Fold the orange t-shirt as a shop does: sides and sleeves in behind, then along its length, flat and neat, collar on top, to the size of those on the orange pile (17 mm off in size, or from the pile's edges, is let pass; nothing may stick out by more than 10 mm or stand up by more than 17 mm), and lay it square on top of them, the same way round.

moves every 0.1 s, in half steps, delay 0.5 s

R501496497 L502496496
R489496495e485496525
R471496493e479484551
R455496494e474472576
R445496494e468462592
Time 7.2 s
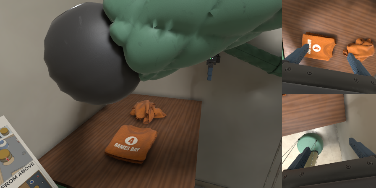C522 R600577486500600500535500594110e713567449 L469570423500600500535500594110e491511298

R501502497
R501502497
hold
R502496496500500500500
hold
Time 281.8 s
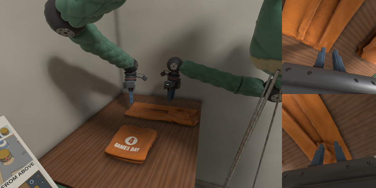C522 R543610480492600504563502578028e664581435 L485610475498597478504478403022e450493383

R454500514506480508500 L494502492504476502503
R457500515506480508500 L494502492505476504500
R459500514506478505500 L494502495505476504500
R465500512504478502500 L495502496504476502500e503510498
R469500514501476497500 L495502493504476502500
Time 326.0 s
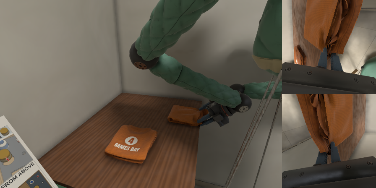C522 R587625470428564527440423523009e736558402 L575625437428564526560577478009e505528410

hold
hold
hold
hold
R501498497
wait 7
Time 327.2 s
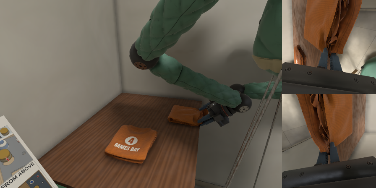C522 R587625470428564527440423522007e736558401 L575625437428564527560577478009e505529410

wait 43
R497490499499500498500e496504505 L496490498
R494482499 L494480499
R494476499499500498500 L494476499499500498500e490482507
R493474500499500498500 L494476499e488480508
R493474500501500497500 L493474500501500497500
R493472500501500497500 L491472501
R491470501 L492470498499500498500
R491470501499500498500 L492470498
R491470501 L491470501499500498500
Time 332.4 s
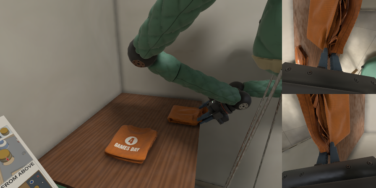C522 R586621471429565526439424523007e736559401 L574622437429565526561576477009e504526411

R491470501499500498500 L491470501501500497500
R487468502498500494500e486510515 L489470502499500496500e481474504
R485470503497500492500 L485470503498500494500
R483470504497500492500 L481470504498500494500
R481470504498500494500 L481470504498500494500
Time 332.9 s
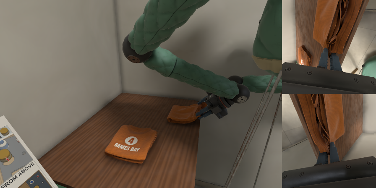C522 R584615471430566526438425523007e735559403 L572615438430566526562575477009e499522411

R481470504497500492500 L481470504497500492500
R481468504497500492500 L481468504497500492500
R479466505497500492500e470516530 L481468504497500492500
R479466505497500492500 L479468505497500492500
R480468506496500491500 L480466506497500492500e467468494
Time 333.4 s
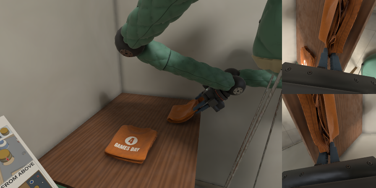C522 R580607473434571525434429525007e732561406 L568607439433570525566571475009e492516411

R480468506496500491500 L479468505497500492500e467470491
R477468506497500492500 L479468505497500492500e468472488
R476470504499500491500 L476470504497500492500e465474485
R473472504498500489500 L472472505496500491500e463474482
R470474506496500491500 L470476506496500491500e463474482
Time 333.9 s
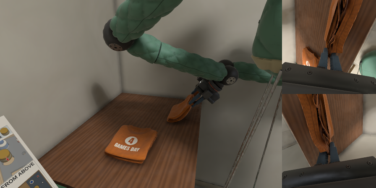C522 R575600475438575523430434527007e725565413 L563600441438575524570566473009e483510408

R468474507497500492500 L468476507497500492500
R470476506497500492500 L472476505499498491500
R470476506496500491500 L470474506499498491500
R470476506496500491500 L470476506497500492500
R470476506497500492500 L470476506497500492500
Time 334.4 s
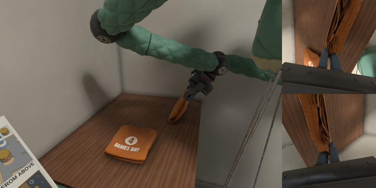C522 R568592477445581520424442529007e716568422 L556591444445581521576559471009e474502405

R472476505497500492500e445512530 L472478505497500492500
R472476502497500492500e442512528 L471478503497500492500
R471478500498500494500 L471478500498502494500
R471480493499502496500 L469480494
R472484488 L468484488499502498500e476476480
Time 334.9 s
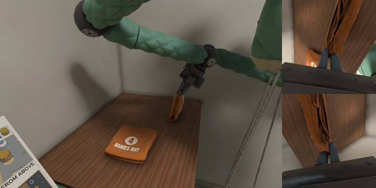C522 R560586480452586518420449531007e703571431 L548586446452586518580552470009e464496399

R473486485 L471486486
R475486485500502500500 L471486486500502500500
R474484484500504500500 L473486485500504500500
R473484485 L471486486
R474486486500502500500e458510499 L472486488500502500500
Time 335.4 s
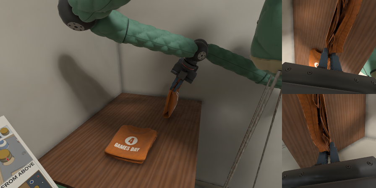C522 R552581480456588516418453532007e691574437 L539581447456588517582547468009e455490392

R477488487500502500500e460510498 L472486488500502500500
R478486486 L474488486500502500500
R478486486502504499500 L477488487500502500500
R479488487 L478488489
R479488487500502500500 L476488490500502500500
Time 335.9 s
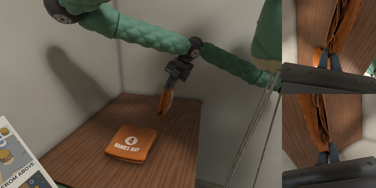C522 R545578477457588517418453534007e682576438 L531578444457588518582547466009e449485386

R480488489 L478488489
R480488489500502500500 L479488487500502500500e485482481
R482490488 L480490489
R485490489 L484492491
R491492494 L491494494
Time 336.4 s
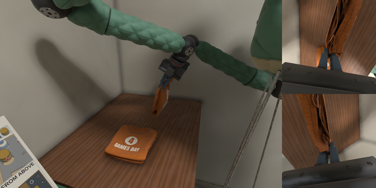C522 R538575474457588519419453536007e674579438 L524575441457588519581547464009e444481379

hold
L501496497
hold
hold
hold
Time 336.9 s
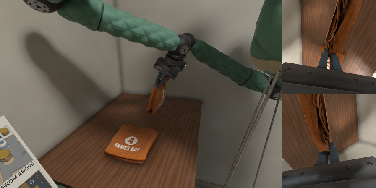C522 R534573472457588519419453536007e668580438 L519573439457588519581547463009e440477375

hold
hold
hold
hold
hold
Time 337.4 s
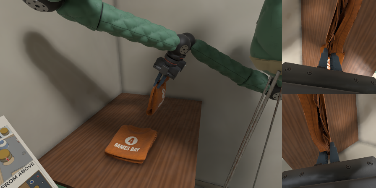C522 R534573472457588519420453536007e668580438 L519572439457588519581547463009e440477374

hold
R492496488500504500500 L490498490501502502500
R484496480e471508486 L479498483501504502500
R476496473501504502500 L471498476501504502500
R472498470501504502500 L467498474501504502500
R471498469501506502500 L468498471501506502500
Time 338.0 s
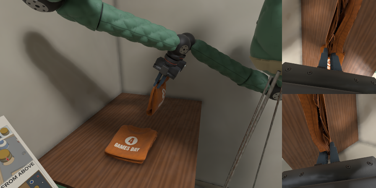C522 R534573472457588519419453536007e668580438 L519573439457588519581547463009e440477374

R471496469501506502500 L466496472501506502500e478480461
R470496467501506502500 L466498472502506503500
R471496469502506503500 L464498472502506503500
R469498465502506503500 L462498470501506502500
R468498464501506502500e459510475 L460496469501506502500
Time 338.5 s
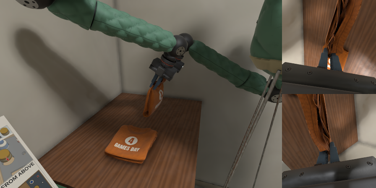C522 R529573467457588521421452539007e663582434 L513573435457588521579548461009e436475368

R468498461501506502500e456510472 L462498466499506503500
R470498460501506502500 L463498464501506502500
R471496457500506500500 L463498464501506502500e482480445
R473496458500508500500 L467496462500506500500e484484441
R473498458498508501500 L467496462500506500500e481498423
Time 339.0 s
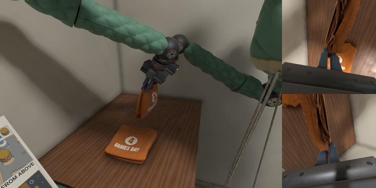C522 R520573459456586525425450542007e655584430 L503573428456586525575550458009e430471355

R475498459497506499500 L468498461498506501500e482514413
R475496459499506498500 L468498464498506501500e486514415
R476498461500506500500 L471500464499506498500e490514415
R477496463500506500500 L470496467500506500500e493512415
R480496463500506500500 L473496468500506500500e497506425
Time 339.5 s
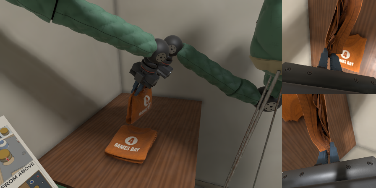C522 R511572448457586528428449547007e644586422 L492573418457586528572551454009e425466340

R482498466500506500500 L475498471500506500500
R482498471499506498500 L477498474500504500500
R484498472 L479498476498504501500
R486496476498504501500 L483496478500504500500e501498448
R493496486 L491496487e502504464
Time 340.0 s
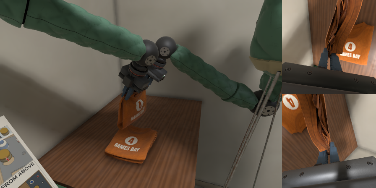C522 R503572437459586530430450551007e635588415 L483573408459586530570551449009e422470317

Le503506486
hold
hold
hold
hold
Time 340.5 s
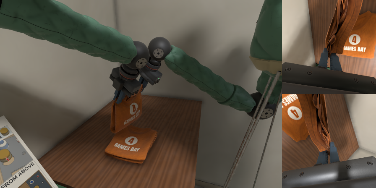C522 R498573429461587531432450554007e629588409 L476573402461586531568550446009e422469301

R504498499 L504498499
R506498501 L506498501
hold
hold
hold
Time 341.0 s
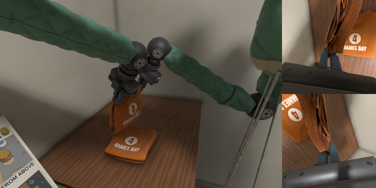C522 R497572428461587531433450555007e628588409 L475573401461586532568550446009e422470300

hold
hold
hold
Re492496517
Re494490555
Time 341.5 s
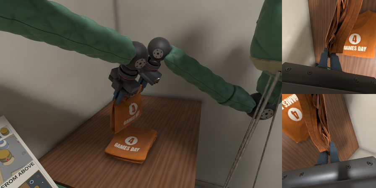C522 R498573428461587531433450555007e629588409 L476573401461586532568550446009e422470300

Re496482583
Re496476590
Re493472589
Re491470586
Re489464587 L503496498
Re488462586
Re486458582
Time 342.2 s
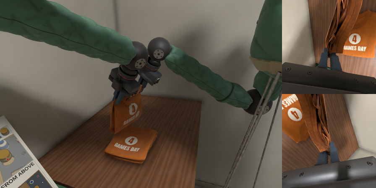C522 R498573429461587532433450555007e629586419 L476573401461586532568550446009e422470300

Re485456581
Re483452577
Re482456566
hold
hold
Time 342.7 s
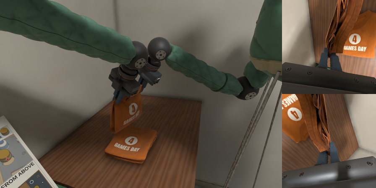C522 R498573428461587532433450555007e629578443 L476573401461586532568550446009e422470300

hold
hold
hold
hold
R503498493497504499500 L501498497497506499500
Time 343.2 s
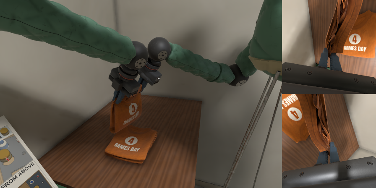C522 R498573429461587531433450555007e627567460 L476573401461586532568550446009e422470300

R501498484496508498500 L495496493493510497500
R501498477495510496500 L492496488493510497500
R500498476492512496500 L494496487493510497500
R501500477492512496500 L494498487492512496500
R503500476493512497500 L493496490492512496500e503496476
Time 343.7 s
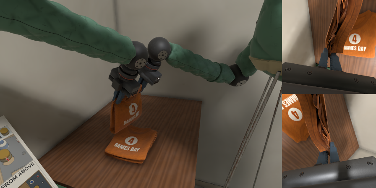C522 R498573428461587531433450555007e627568460 L476573401461586532568550446009e422470300

R503500476492514496500 L492496491491512497500e502502472
R502498474492514496500 L492498488491514497500e502500472
R501498473492514496500 L491498487492516496500
R502500472491516497500 L488498486492516496500
R501500470489516495500 L488496486491514497500
